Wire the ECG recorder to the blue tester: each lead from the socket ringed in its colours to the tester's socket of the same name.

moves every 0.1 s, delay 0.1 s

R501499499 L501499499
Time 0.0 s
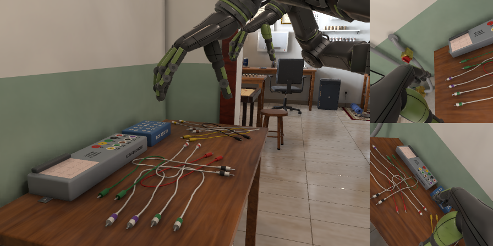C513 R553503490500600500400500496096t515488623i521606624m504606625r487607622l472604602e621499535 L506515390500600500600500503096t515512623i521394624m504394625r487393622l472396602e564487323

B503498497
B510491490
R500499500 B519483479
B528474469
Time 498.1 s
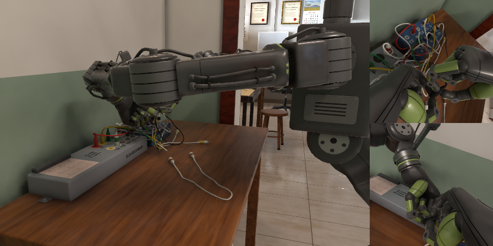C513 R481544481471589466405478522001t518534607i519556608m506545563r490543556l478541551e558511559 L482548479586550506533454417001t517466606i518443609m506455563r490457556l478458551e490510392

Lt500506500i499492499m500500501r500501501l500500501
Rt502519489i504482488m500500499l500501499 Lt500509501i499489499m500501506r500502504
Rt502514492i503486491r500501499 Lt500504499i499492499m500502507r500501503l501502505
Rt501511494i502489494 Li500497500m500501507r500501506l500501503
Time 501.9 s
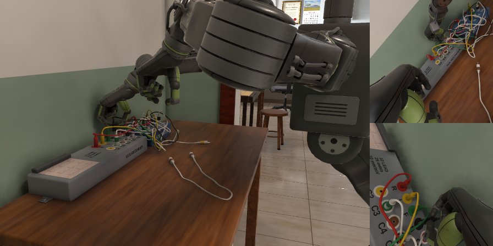C513 R445558494491599513403494478002t517534607i518556609m506546562r490544555l478542550e539505531 L489529431500600500577500436013t517473607i517433608m506457574r490460566l479461559e519495341

R501500501505500504500
R501502501506500505500
R500504502506500505500e500497499
R501505501504500504500
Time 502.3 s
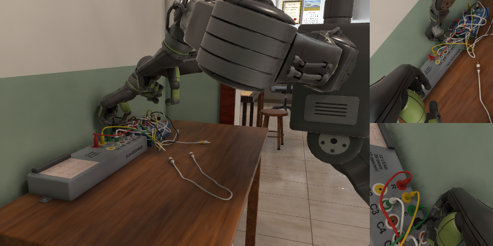C513 R444559494487597519403491477002t517534607i518556609m506546562r490544555l478542550e539504531 L489529431500600500577500436013t517473607i517433608m506457574r490460566l479461559e519495341

R501504501
R501504501
R501503501
Rt501512494i502488493
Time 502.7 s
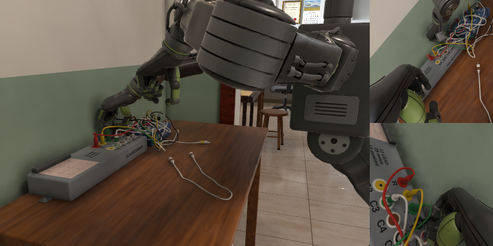C513 R444561495483596522403489477002t517534607i518556609m506546562r490544555l478542550e539504531 L489529431500600500577500436013t517473607i517433608m506457574r490460566l479461559e519495341

Rt502514492i503486491r500499500
R501501500t502516491i502485489
Rt503518490i500484489
Rt503520488i503481486
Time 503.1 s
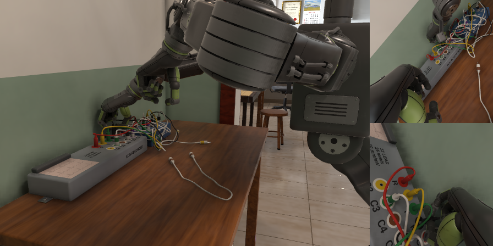C513 R444562495484596522403489477002t517534607i520556609m506546562r490543555l478542550e539505531 L489529431500600500577500436013t517473607i517433608m506457574r490460566l478461559e519495341

Rt503522487i505480485
R501502500
R501505500
R502508500
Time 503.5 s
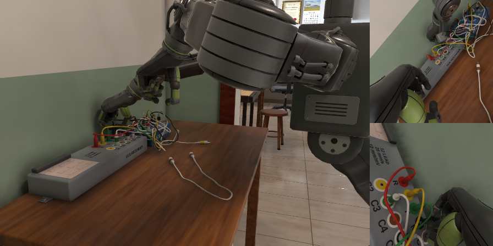C513 R444562495484596522403489477002t517534607i518556609m506546562r490543555l478542550e539505531 L489529431500600500577500436013t517473607i517433608m506457574r490460566l479461559e519495341

R502510501
R501510501
R501512501
R501514500
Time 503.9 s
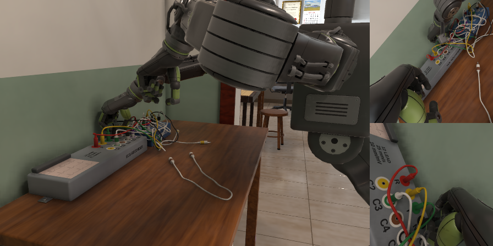C513 R444563495483596522403488477002t517534606i518556609m506546562r490543555l478542550e539506531 L489529431500600500577500436013t517473607i517433608m506457574r490460566l478461559e519495341

R502515501 L500499501
R502514501
R501517501
R501517501
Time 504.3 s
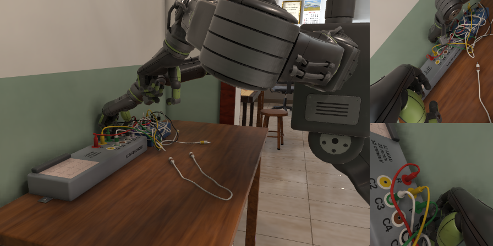C513 R444565495482596522404488477002t516534606i518556609m506546562r490543555l478542550e539507531 L489529431500600500577500436013t517473607i517433608m506457574r490460566l479461559e519495341

hold
hold
hold
hold
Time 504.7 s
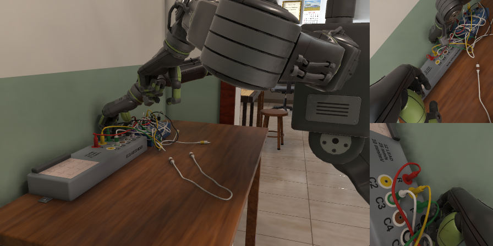C513 R444565495482596522404488477002t515534606i518556609m506546562r490543555l478542550e539508531 L489529431500600500577500436013t517473607i517433608m506457574r490460566l479461559e519495341

R500500501m500499500
R501500501t504515493i503486490m500499502r500500502l500499501
Rt502498501i500504498m500498507r500499504l501498505
Rt499483504i497520501m500499507r500498508l501497507
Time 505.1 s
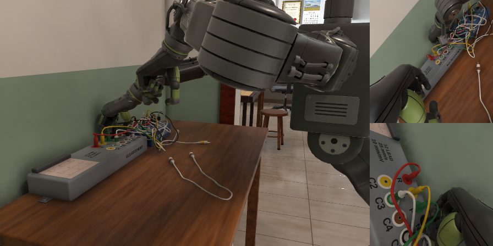C513 R444565495484596522403489477001t516534606i519556609m506545563r490543556l478542551e539507531 L489529431500600500577500436013t517473607i517433608m506457574r490460566l478461559e519495341

Rt498481504i496522502m500498509r500498505l501498507
Rt499481502i497521502m500500509
R501500500t500485500i499509500m499501509r500500502
Rt500487499i500503500m499503508l500500501
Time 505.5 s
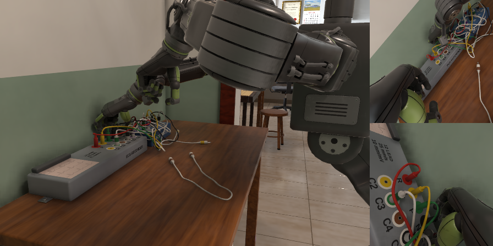C513 R444565494483596522403488477027t515519609i515580611m507542571r490540563l479539559e539507531 L489529431500600500577500436013t517473607i517433608m506457574r490460566l478461559e519495341

R502499501t500487499m499503507r500500502
R503498501t500487498i500499500r500500502
R503496500m500503506
R503495500t501487499m500503505
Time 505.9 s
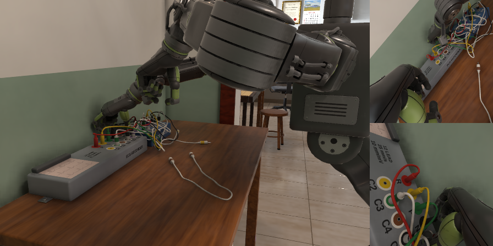C513 R444564494483596522403488477031t515515609i515581610m506542575r490540565l479539559e539507531 L489529431500600500577500436013t517473607i517433608m506457574r490460566l479461559e519495341

R503493500m500503505
R504492500m500503503
R504491500
R503490500t499494498m501500498
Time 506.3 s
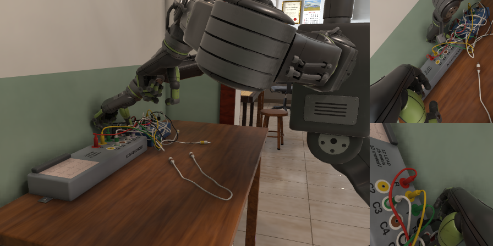C513 R444562494483596522403489477039t517509610i515580610m506546579r490541566l479539559e539506531 L489529431500600500577500436013t517473607i517433608m506457574r490460566l478461559e519495341

R502489501t499497498m500498496
R502488500t499500498
R502487498t499503499m500498497
R503485496t499505499
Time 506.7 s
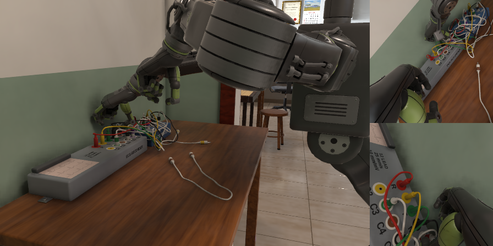C513 R444558494484596522403489477041t516506609i515580610m506544575r490541566l479539559e539504531 L489529431500600500577500436013t517473607i517433608m506457574r490460566l479461559e519495341

R504483493t500506500
R506481492t500505501
R506479492e500486498
R506479492
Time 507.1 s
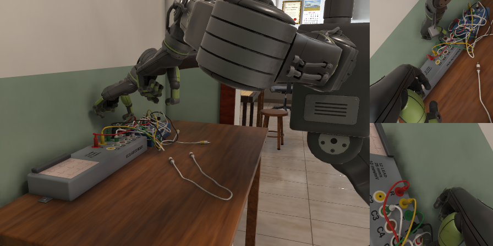C513 R446550490483596522403489477034t515512609i515580610m506543574r490541566l479539559e539500531 L489529431500600500577500436013t517473607i517433608m506457574r490460566l479461559e519495341

R506481492
R505483493
R504487495
R503492497
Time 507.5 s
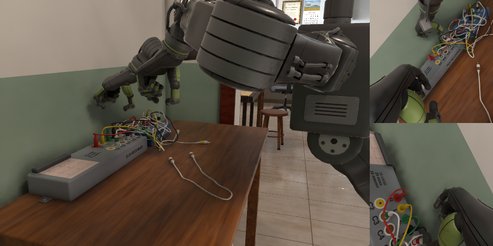C513 R448543487483596522403489477034t515513610i515580610m506543574r490541566l479539559e539495531 L489529431500600500577500436013t517473607i517433608m506457574r490460566l479461559e519495341

R502496499
hold
hold
R506499503499503500500t501505497i501494497 L499498504503499500500
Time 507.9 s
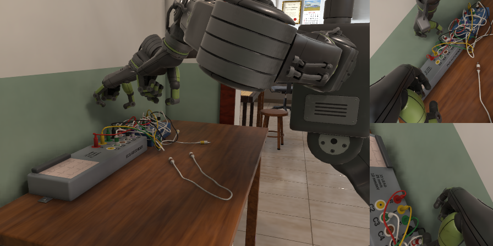C513 R448542487484596522403489477034t515513610i515580610m506543574r490541566l479539559e539494530 L489529431500600500577500436013t517473607i517433608m506457574r490460566l479461559e519495341

R512501505498507500500t502512497i502488497 L497497508508499500500
R521503509497512500500t502512497 L493496516515498500500
R529504513496518499500t502509499 L489495523521498500500
R536506516495523498500t500500499i500496500e508495516 L486495528526497500500
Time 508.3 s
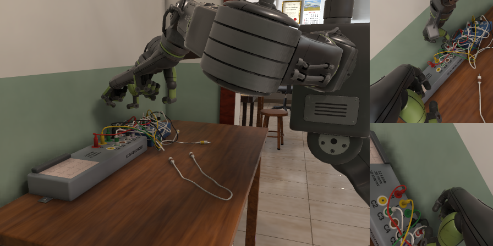C513 R454543489487597521401489490017t517524606i517569608m506543574r490541566l479539559e541494534 L486528437500599516578510438013t517473607i517433608m506457574r490460566l479461559e520497340

R541507518494527498500t500498500e509494516 L485495531529497500500
R544506519494528499500 L485496530528497500500
R545505520494529499500t500503500 L487497526525497500500
R546502520493529500500t500501500i500498500 L492497519518498500500
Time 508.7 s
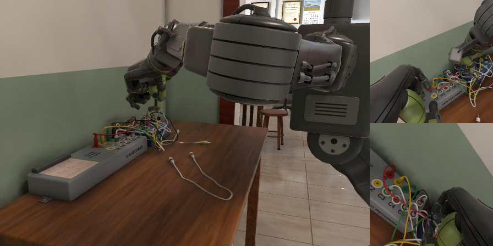C513 R472546497495599516405491530016t517523606i517567608m506543574r490541566l479539559e545492542 L479526451500585553580532450013t517473607i517433608m506457574r490460566l479461559e520500339

R547502520493529500500t500505499i501494498m500500498r500500499l500500499 L496498512511499500500
R546503520494530500500t500502499i500498499m500501500r499500500l501500500e510502515 L499499506506499500500
R546506520494530501500t500502500i499502500m500500501r500500501e510502514
R546512519494529502500t500500501i499504501r500500501l500500501e511496513
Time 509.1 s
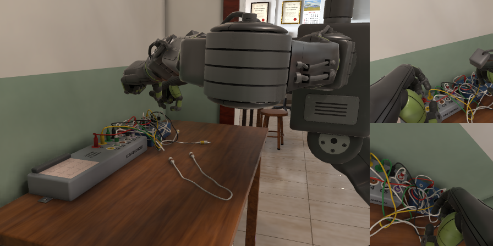C513 R491548505498600507427494568011t517528605i518563607m506544573r490540565l479539559e550493550 L477525456499576565581538456013t517473607i517433608m506457574r490460566l479461559e519501340

R547519519495528503500e511490511
R545524519495528503500e509488507
R543528518495527503500e508499508
R536530515496522502500
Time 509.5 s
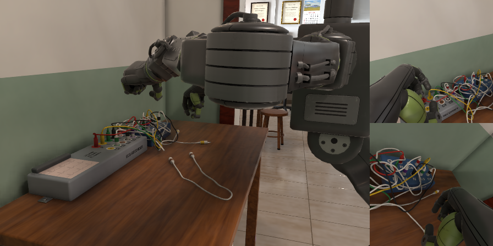C513 R510556513494600500461497592012t517527607i517567608m506543574r490541566l478539560e555490555 L477525455499576565581538456013t517473607i517433608m506457574r490460566l479461559e519501340

R527530511497517501500 L501499501
R517528507499511501500
R509524503500505500500
R504516501
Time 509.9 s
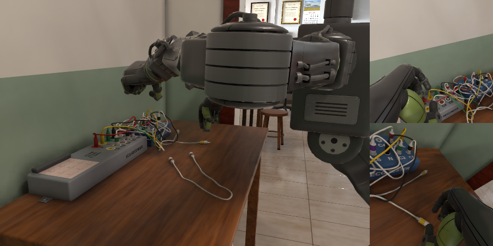C513 R520569517491600499482500598012t517527607i517567608m506543574r490541566l478539560e557498558 L477525456499576565581538456013t517473607i517433608m506457574r490460566l479461559e519501340

R502510500
hold
hold
hold
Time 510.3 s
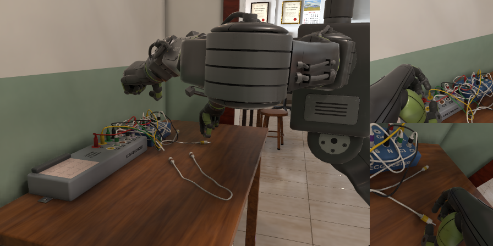C513 R520573517492600499482500598012t517527607i517567608m506543574r490541566l478539560e557501558 L477525456499576565581538456013t517473607i517433608m506457574r490460566l479461559e519501340

R503502502500501500500
R504505504
R506509506499502500500
R507511507499503501500
R506512507500503501500e502504502
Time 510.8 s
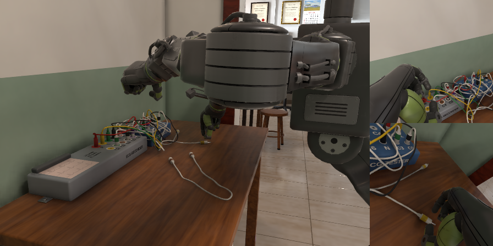C513 R521575518492600498484500599012t517527607i517567608m506543574r490541566l478539560e558503559 L477525455499576565581538456013t517473607i517433608m506457574r490460566l479461559e519501340

R505512504
R502509501
R501506501
R501503501
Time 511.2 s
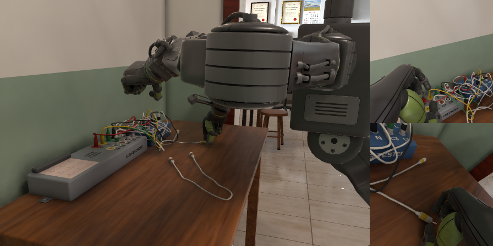C513 R523581520491600499487500599012t517527607i517567608m506543574r490541566l478539560e558505560 L477525456499576565581538456013t517473607i517433608m506457574r490460566l479461559e519501340

hold
R501499500
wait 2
R501500501
hold
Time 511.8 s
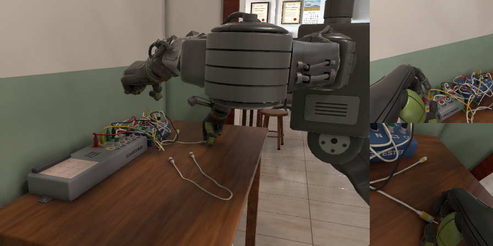C513 R523581520491600499487500599012t517527607i517567608m506543574r490541566l478539560e558506559 L477525456499576565581538456013t517473607i517433608m506457574r490460566l479461559e519501340

R501501500
R501501500
R501502500
Rt501505500i501495500
hold
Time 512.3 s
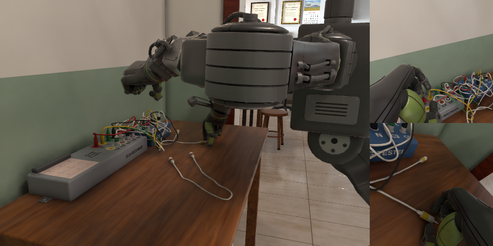C513 R523582520491600499487500599012t517528606i517567607m506543574r490541566l478539560e558506559 L477525455499576565581538456013t517473607i517433608m506457574r490460566l479461559e519501340

R501501501
Ri500496500
Ri500496500
Rt500501500i500496500
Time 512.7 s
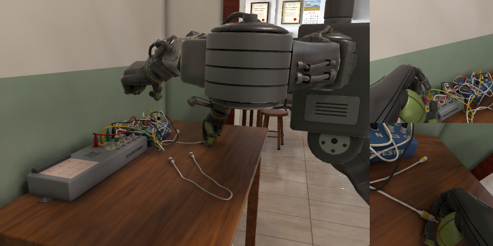C513 R522582520491600499487500599005t518532606i518561607m506543574r490541566l478539560e558506559 L477525455499576565581538456013t517473607i517433608m506457574r490460566l479461559e519501340

Rt500503501i501496501
Ri501496501
Rt500500499i500499500
Rt500504497i500497497m500500498r500500498l501500498
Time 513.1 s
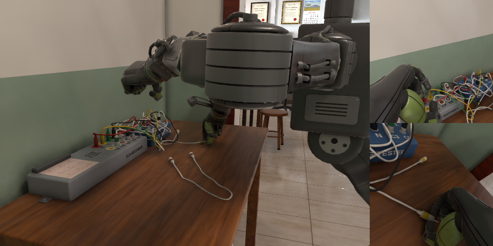C513 R522582520491600499487500599002t518534607i519558608m506543574r490541566l478539560e558506559 L477525455499576565581538456013t517473607i517433608m506457574r490460566l479461559e519501340

Rt501507496i501494496m500500497r500500497l501500497
Rt501509496i501493496m500500497
Ri501492497m500500497r500500497l501500497
Rt501508497m500500497r500500497
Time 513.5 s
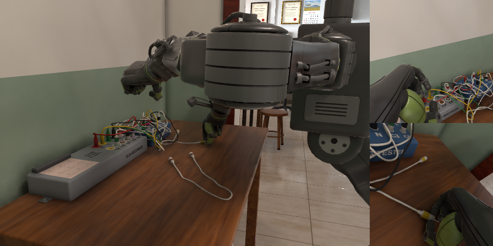C513 R522582520491600499487500599000t518535605i519557606m506543571r490540563l479539557e558506559 L477525456499576565581538456013t517473607i517433608m506457574r490460566l479461559e519501340

Rm500500497l500500498
R502501500m500500497r500500497l500500498
hold
Rm500500497r500501497l500501498
hold
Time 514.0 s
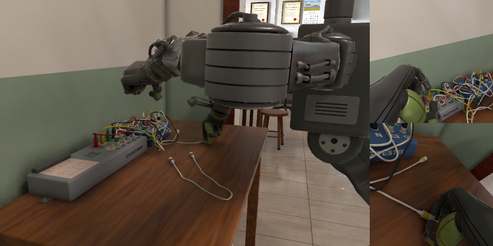C513 R522582520491600499487500599000t518535605i519557607m507543567r490540559l479539554e558506559 L477525456499576565581538456013t517473607i517433608m506457574r490460566l479461559e519501340

Rm500500497r499501498l500501498
hold
hold
R502498500m500501499r500501499l500501499 Lt499506501i499494500
R502494500
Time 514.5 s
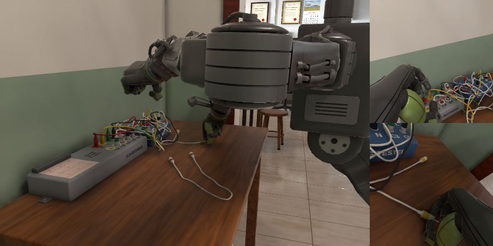C513 R522582520491600499487500599000t518535605i519557607m507543564r490541557l478541552e558506559 L477525456499576565581538456013t517473607i517433608m506457574r490460566l479461559e519501340

R500487500 Lt499505500
R499481500499498501500 Lt500502499
R497476498497493502500
R494473496494489504500
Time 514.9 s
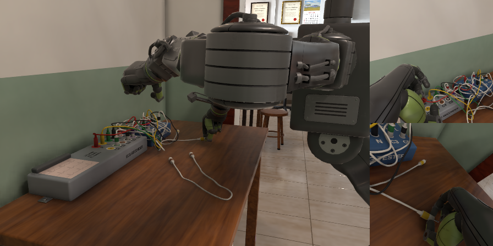C513 R522577520491600498486501599001t518535606i519557607m507544563r490542556l478541551e559503560 L477525456499576565581538456021t516479607i517427608m506457574r490460566l479461559e519501340

R489471494491483506500
R485471493488478508500e529480521
R484473492486475508500
R483476492485474508500 L501499501
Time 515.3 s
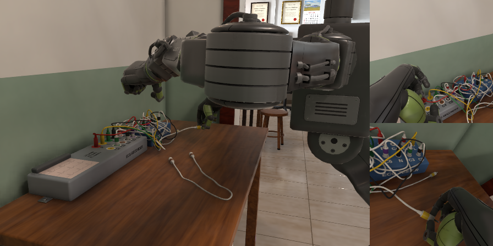C513 R517566517485597482462511592001t518535606i519557607m507544563r490542556l478541551e568496567 L477525456499576565581538456022t517479607i517427608m506457574r490460566l479461559e519501340

R482482491485474506500 L503500505
R481487491484474504500 L505501510
R480493491483474503500 L507504517
R480497492483475502500 L509507525
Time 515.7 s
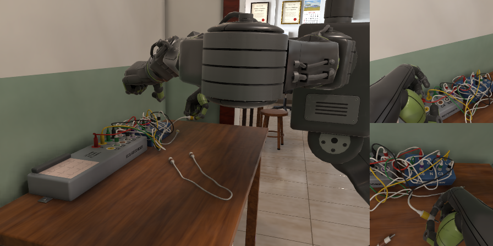C513 R509558511490589456430525567001t518535606i519557607m507544563r490542556l478541551e580495574 L478526458499576565581538456022t517479607i517427608m506457574r490460566l479461559e517501341

R480497491483475501500 L512509533
R480496491484476499500 L515510538500501500500e471507531
R481493491485478498500 L516510540e470506538
R482491491486478497500 L515511540
